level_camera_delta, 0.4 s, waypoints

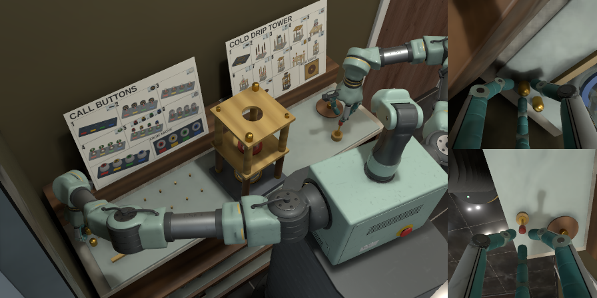R 409 1207 1087, 0 100 0, 15 0 99, 25, tips 0 -21 146, 18 10 147, -18 10 146. L -426 1312 703, -5 100 -1, 93 4 36, 33, tips 0 24 146, 21 -12 147, -22 -12 147. Base. Camera 1345, 0 79 61, 100 0 0

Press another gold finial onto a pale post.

R500500500500500500499t500500500i500500500m500500500 L502500500500500500500t500499500i500500500m500500499 B500500500
